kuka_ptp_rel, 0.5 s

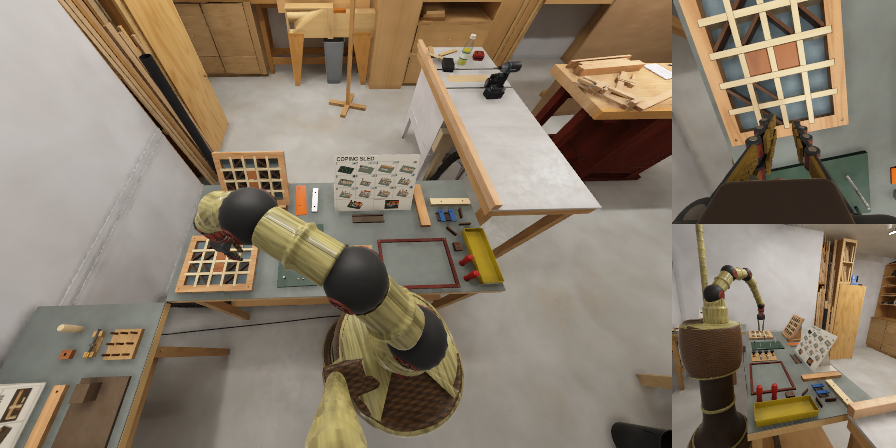R joints -48 46 27 66 0 40 -23, 503 520 966, 1 1 -100, 94 -34 0, 26. Torso joints 416. Base. Camera 43 185 1890, 48 -11 -87, -22 -98 1

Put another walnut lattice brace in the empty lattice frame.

PTP_REL {A1 7.74, A2 -11.75, A3 5.80, A4 13.13, A5 -0.33, A6 -7.52, A7 1.57}
GRIP(17.2)
